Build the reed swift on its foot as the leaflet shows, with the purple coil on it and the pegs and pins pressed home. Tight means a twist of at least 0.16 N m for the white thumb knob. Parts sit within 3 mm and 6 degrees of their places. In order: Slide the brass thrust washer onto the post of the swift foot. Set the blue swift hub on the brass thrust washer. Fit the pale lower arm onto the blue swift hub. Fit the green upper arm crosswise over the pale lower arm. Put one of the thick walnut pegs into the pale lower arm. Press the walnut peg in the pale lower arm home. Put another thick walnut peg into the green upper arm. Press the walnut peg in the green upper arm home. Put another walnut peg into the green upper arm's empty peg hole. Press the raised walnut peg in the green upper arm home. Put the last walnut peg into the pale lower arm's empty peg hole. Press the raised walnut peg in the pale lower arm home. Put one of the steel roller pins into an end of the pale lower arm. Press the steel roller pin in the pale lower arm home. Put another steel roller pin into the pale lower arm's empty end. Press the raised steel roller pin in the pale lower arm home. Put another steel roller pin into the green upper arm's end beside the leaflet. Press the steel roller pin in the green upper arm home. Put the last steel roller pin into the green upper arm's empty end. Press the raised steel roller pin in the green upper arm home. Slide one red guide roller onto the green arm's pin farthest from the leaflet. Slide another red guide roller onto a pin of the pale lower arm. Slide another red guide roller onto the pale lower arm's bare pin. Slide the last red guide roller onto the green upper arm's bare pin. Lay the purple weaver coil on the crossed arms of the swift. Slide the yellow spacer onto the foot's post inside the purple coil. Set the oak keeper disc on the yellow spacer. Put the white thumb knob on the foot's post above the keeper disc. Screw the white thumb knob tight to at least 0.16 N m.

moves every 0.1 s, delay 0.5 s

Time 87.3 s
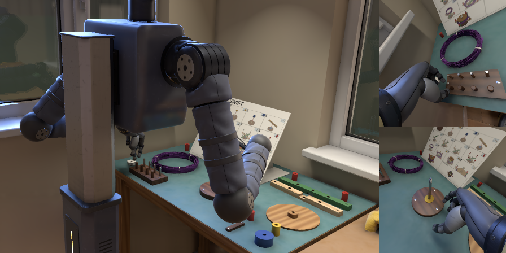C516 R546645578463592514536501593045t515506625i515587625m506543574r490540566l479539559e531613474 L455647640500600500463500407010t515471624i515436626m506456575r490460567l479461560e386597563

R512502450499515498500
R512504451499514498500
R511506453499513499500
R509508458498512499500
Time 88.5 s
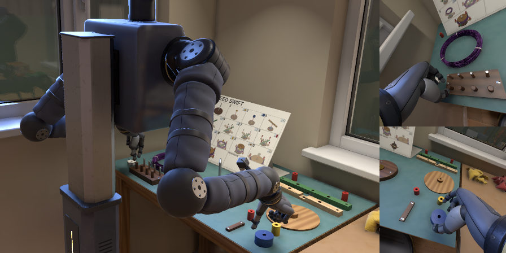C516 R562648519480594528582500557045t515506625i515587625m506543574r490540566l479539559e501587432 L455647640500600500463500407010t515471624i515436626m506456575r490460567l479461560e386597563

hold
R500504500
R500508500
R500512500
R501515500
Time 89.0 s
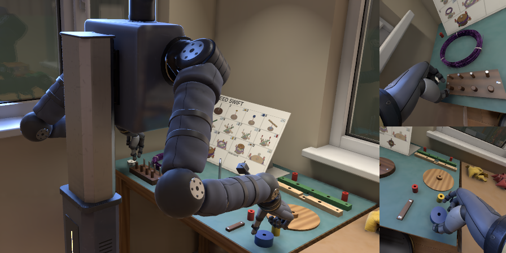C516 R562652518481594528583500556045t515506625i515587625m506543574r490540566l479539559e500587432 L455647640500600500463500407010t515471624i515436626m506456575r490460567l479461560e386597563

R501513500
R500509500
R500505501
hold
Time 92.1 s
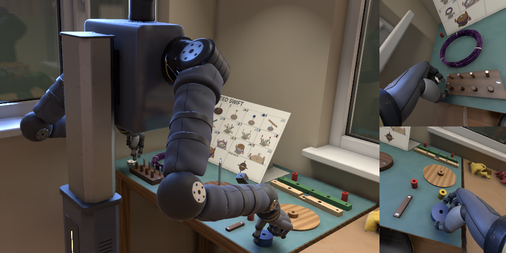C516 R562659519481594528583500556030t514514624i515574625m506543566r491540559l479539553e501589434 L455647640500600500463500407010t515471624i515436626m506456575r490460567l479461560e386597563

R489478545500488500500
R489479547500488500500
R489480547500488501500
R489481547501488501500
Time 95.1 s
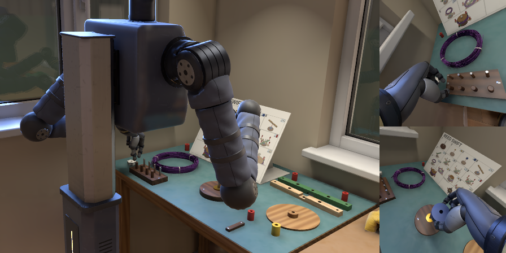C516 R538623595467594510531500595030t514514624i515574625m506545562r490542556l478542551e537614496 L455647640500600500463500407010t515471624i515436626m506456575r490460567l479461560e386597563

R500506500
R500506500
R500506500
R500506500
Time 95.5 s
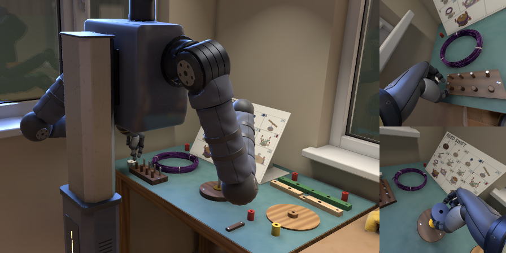C516 R535625600468594509531501595030t514514624i515574625m506545562r490542556l478542551e539614500 L455647640500600500463500407010t515471624i515436626m506456575r490460567l479461560e386597563

R500506500
R500507499
R500508499
R500509500
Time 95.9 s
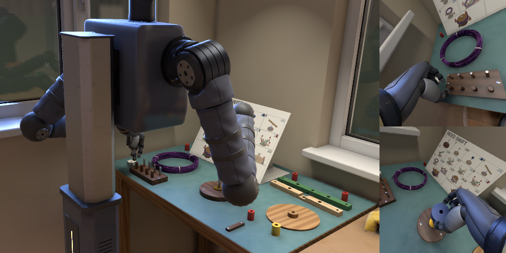C516 R535628600467594510531501595030t514514624i515574625m506545562r490542556l478542551e539614499 L455647640500600500463500407010t515471624i515436626m506456575r490460567l479461560e386597563

R500512500
R500516500
R500521500
R500525500
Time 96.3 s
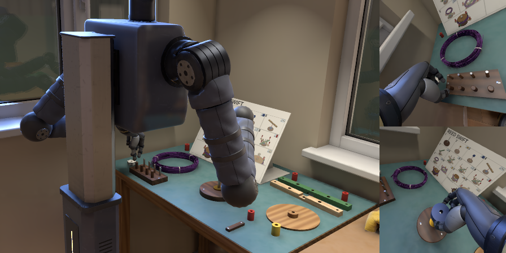C516 R535630600467594510531501595030t514514624i515574625m506545562r490542556l478542551e538614498 L455647640500600500463500407010t515471624i515436626m506456575r490460567l479461560e386597563

R500527499
R500526499
R500523500
R500519500
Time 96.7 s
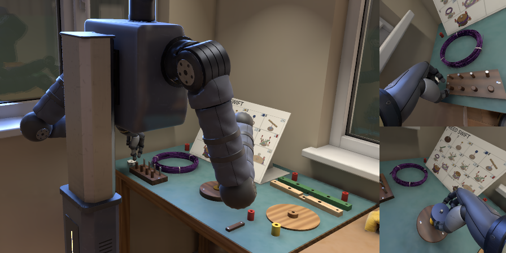C516 R535636600467594510531501595030t514514624i515574625m506545562r490542556l478542551e537615496 L455647640500600500463500407010t515471624i515436626m506456575r490460567l479461560e386597563

R500513500
R500508500
R500504500
hold
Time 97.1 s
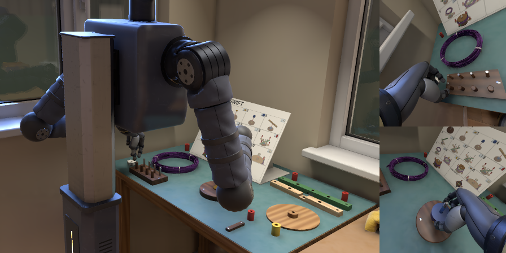C516 R535648600467594510530501595030t514514624i515574625m506545562r490542556l478542551e535615494 L455647640500600500463500407010t515471624i515436626m506456575r490460567l479461560e386597563

hold
hold
hold
R500500500t501509499i501491499
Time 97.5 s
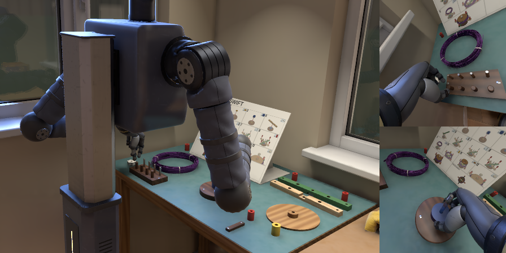C516 R535654600467594510531501595030t514514624i515574625m506545562r490542556l478542551e533616493 L455647640500600500463500407010t515471624i515436626m506456575r490460567l479461560e386597563

Rt500501500i500499500
Rt500499500i500501500
Rt500497500i500503500
R500501500t500497500i500503500
Rt500493500i500509500m500499503r500499502l500499501
Ri500510500m500499506r500497503l501497503
Rt501497500r500499506l500499504
Rm500500506r500499504l500499503
Rm500500505r500500503l500501504
Rm500499505r500500502l501499504
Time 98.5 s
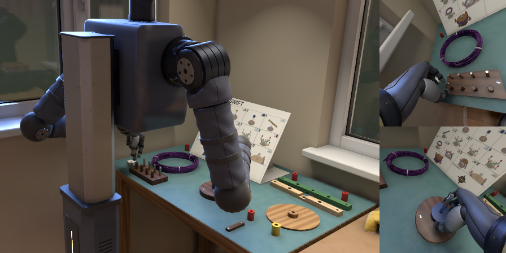C516 R535655600467594510531501595035t514511624i515578625m506545562r490542556l478542551e533616493 L455647640500600500463500407010t515471624i515436626m506456575r490460567l479461560e386597563

R500499500r500500502l501499504
Rr500500502
Rr500500502
R501497500r500500502
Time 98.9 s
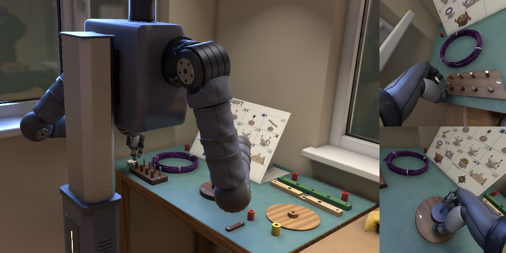C516 R535655600467594510531501595044t515506624i515587625m506544568r490540561l478540554e533616493 L455647640500600500463500407010t515471624i515436626m506456575r490460567l479461560e386597563

R501492499
R505485498
R513480495500501500500
R525480493499503499500
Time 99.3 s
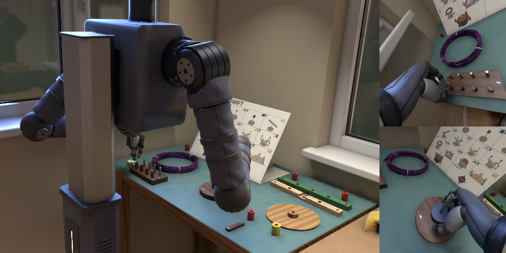C516 R535654600467594510531501595044t515506624i515587625m506543574r490540564l479539559e533616493 L455647640500600500463500407010t515471624i515436626m506456575r490460567l479461560e386597563

R537484491499507498500
R546489491499510498500
R550494490498512498500
R551498490497512497500
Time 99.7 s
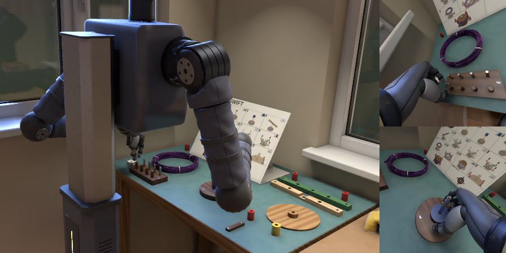C516 R536651600468594510531501595044t515506624i515587625m506543574r490540566l479539559e534615493 L455647640500600500463500407010t515471624i515436626m506456575r490460567l479461560e386597563

R552500490498512497500
R552502490498512497500
R552503490498512497500
R552504490498512496500
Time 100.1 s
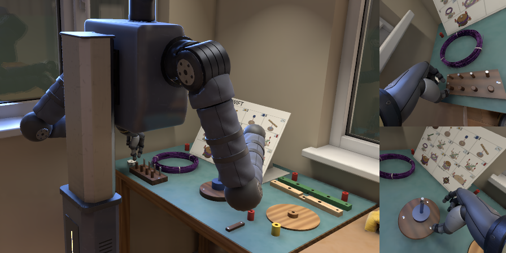C516 R549644597470595511538501593044t515506624i515587625m506543574r490540566l479539559e541613491 L455647640500600500463500407010t515471624i515436626m506456575r490460567l479461560e386597563

R552505490498512496500
R551507490498511497500
R550508491498511497500
R544510492498511497500
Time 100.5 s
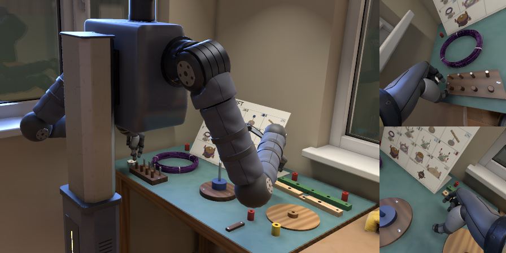C516 R575644593477596513556502583044t515506624i515587625m506543574r490540566l479539559e547610492 L455647640500600500463500407010t515471624i515436626m506456575r490460567l479461560e386597563

R535512493499509497500
R523514495499506498500
R511514498499503499500
R503511499
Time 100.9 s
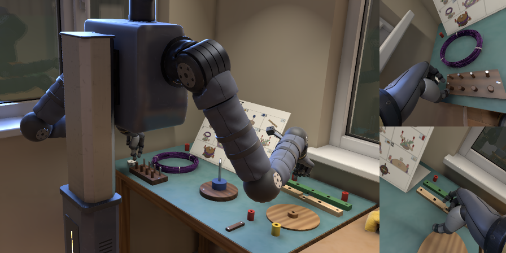C516 R598646589484598514570501571044t515506624i515587625m506543574r490540566l479539559e552608494 L455647640500600500463500407010t515471624i515436626m506456575r490460567l479461560e386597563

R500505500500501499500
hold
hold
hold
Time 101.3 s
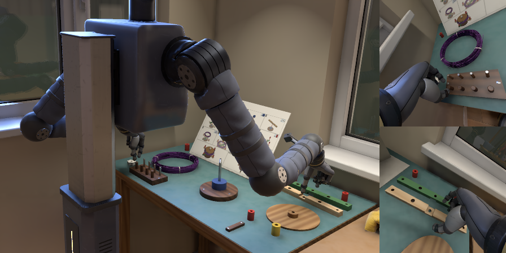C516 R614651586489598514579501562044t515506624i515587625m506543574r490540566l479539559e555606498 L455647640500600500463500407010t515471624i515436626m506456575r490460567l479461560e386597563

hold
R499503500t500508500i500492500
R499507501t500511500i500488500
R500512501501499501500t500511500i500489500
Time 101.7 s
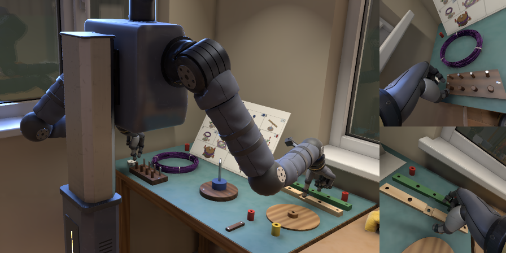C516 R615654586490599513580500560044t515506624i515587625m506543574r490540566l479539559e555606499 L455647640500600500463500407010t515471624i515436626m506456575r490460567l479461560e386597563

R500514501t500502500i500498500
R500513500500500500500t500507499i501493499m500500498r500501498l500500499
R499509500t500502500i500498500m500500501r500501500l500501500
R500504500t500501500i500497500m500500501l500501500
R500502499t500507499i500492499m500500499r500500499l500500499
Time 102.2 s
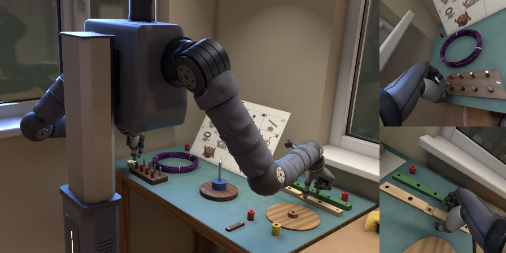C516 R615656587490599514580500560031t515514625i515578625m506543574r490540566l479539559e554606499 L455647640500600500463500407010t515471624i515436626m506456575r490460567l479461560e386597563

Rt499500500i500501500m500501500r500499501l500499500
Rt500499500
Rt500502501i500498501r500500501
Ri500496500m500500501
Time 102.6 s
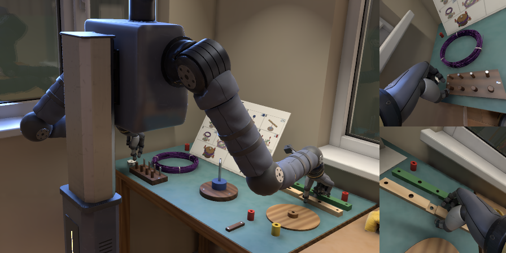C516 R615661587489598514579500561023t515520624i515573625m506543574r490541565l479539559e554606500 L455647640500600500463500407010t515471624i515436626m506456575r490460567l479461560e386597563

Rt500505500i500495500
Rt500506500i500494500
Rt500505500
Rt500505500i500495500
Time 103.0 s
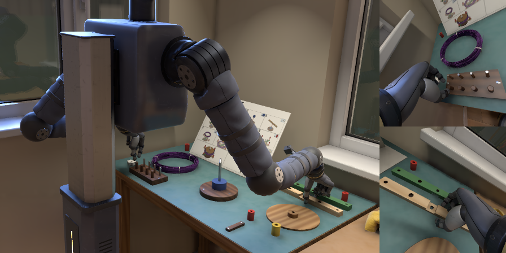C516 R615661587489598514579500561023t515520624i515573625m506544574r490540566l478539559e554607500 L455647640500600500463500407010t515471624i515436626m506456575r490460567l479461560e386597563

Rt500504499i500495499
Rt501512496i502488496m500500498r500500498l500501499
Rt502519494i503480493m500500497r500500497l501500497
Rt502522493i503479492m500500497l501501497
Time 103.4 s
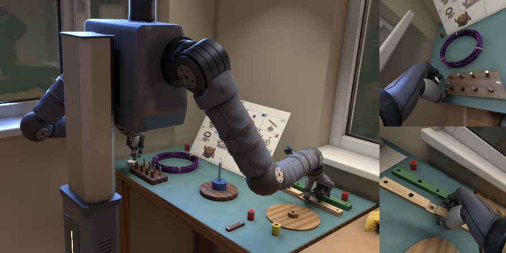C516 R615661587489598514579500561015t515526625i515567626m507544574r490540566l478539559e554607500 L455647640500600500463500407010t515471624i515436626m506456575r490460567l479461560e386597563

Rm500500497r500500497
Rm500500497r500500497l501501498
Rt502522493m500500497l500500498
Rm500500497r500500497l500500498
hold
R500498500m500500497r500501497l500501498
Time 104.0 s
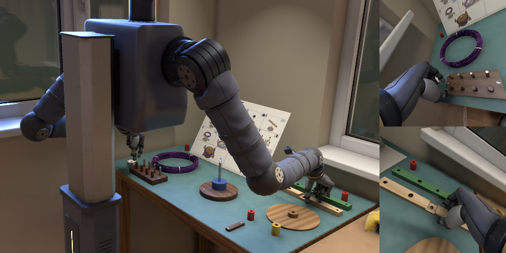C516 R615662586489598514579500561010t515528624i515564625m507544572r490540563l479539557e554607500 L455647640500600500463500407010t515471624i515436626m506456575r490460567l479461560e386597563

R500494500
R500488499m500500497l500501498
R500481495m500500497r499501499
R497476490
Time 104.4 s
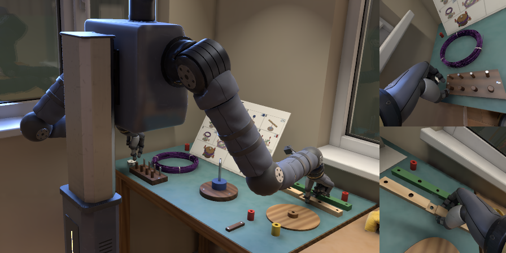C516 R615662586489598514579500561010t515529624i515564625m507544568r491540560l479540554e554607500 L455647640500600500463500407010t515471624i515436626m506456575r490460567l479461560e386597563

R484473490501499501500
R469471493502499501500m500501499r500501499l500501499
R458472499502499501500
R454474504501499501500
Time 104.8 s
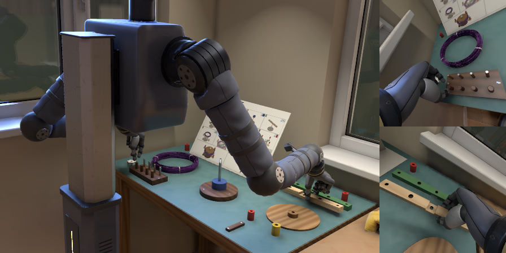C516 R615658586489598514579500561010t515529624i515564625m507544565r491541557l479541552e554606500 L455647640500600500463500407010t515471624i515436626m506456575r490460567l479461560e386597563

R453476508501499502500
R452477510501499502500
R452478510501499502500
R452480510501499502500
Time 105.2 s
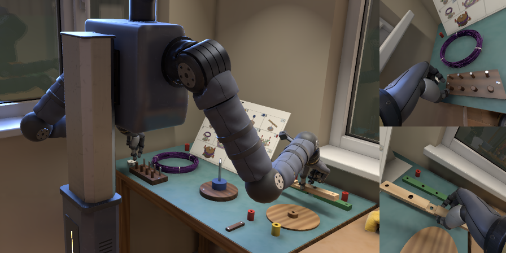C516 R608647583489598515579500561010t515529624i515564625m507544563r490542557l478541551e552608492 L455647640500600500463500407010t515471624i515436626m506456575r490460567l479461560e386597563

R451481511501499501500
R451482512501499501500
R452483512501499502500
R454486512501499502500e491503510
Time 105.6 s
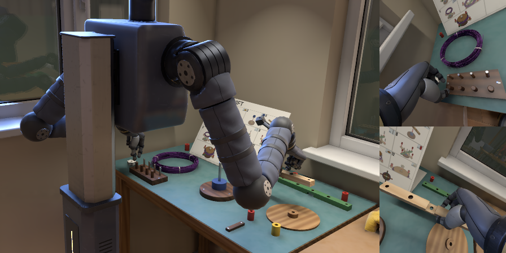C516 R587636585487598517578500562011t515529624i515564625m507545562r490542556l478542551e545611489 L455647640500600500463500407010t515471624i515436626m506456575r490460567l479461560e386597563

R460490510501499501500e500500506
R468494508501499501500e499501506
R476499506e501500503
R484502504e506498499
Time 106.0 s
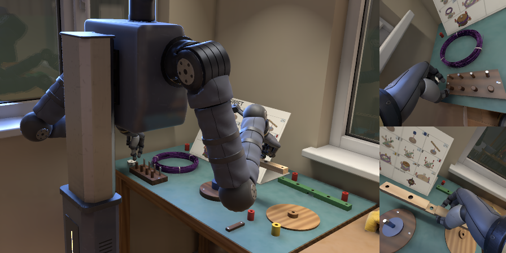C516 R566628589485597518578500563011t515529624i515564625m507545562r490542556l478542551e536615493 L455647640500600500463500407010t515471624i515436626m506456575r490460567l479461560e386597563

R493502502e506498498
Re503500499
hold
R500500499
